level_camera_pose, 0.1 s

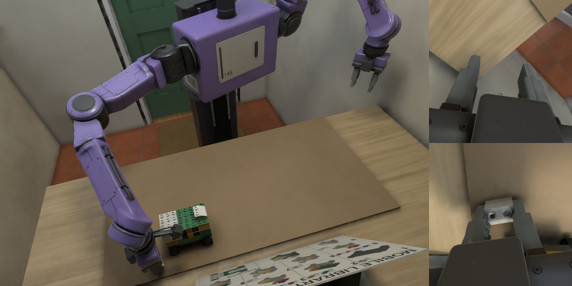R -233 726 271, 0 100 0, -44 0 90, 31. L 469 579 803, 0 100 0, -76 0 64, 48. Base. Camera 754, -7 71 70, 100 10 0
R442682318500600500456500590031 L617645451500600500424500564048 B500500500

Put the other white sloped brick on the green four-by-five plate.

R442681318500600500456500590021
